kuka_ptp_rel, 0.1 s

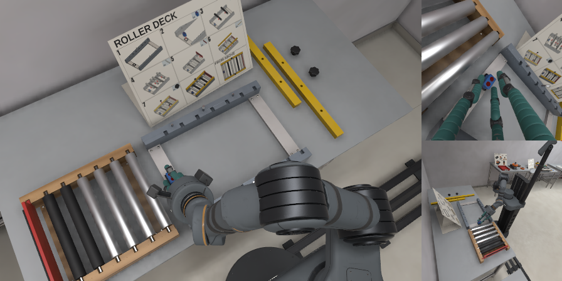R joints 38 -102 39 124 95 -41 73, 512 186 911, 65 1 -76, 76 2 65, 37. Torso joints 767. Base. Camera 252 252 1783, 32 -23 -92, -49 -87 5

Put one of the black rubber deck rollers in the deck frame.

PTP_REL {A1 -4.47, A2 3.13, A3 -1.69, A4 -1.01, A5 5.24, A6 -0.65, A7 -4.53}
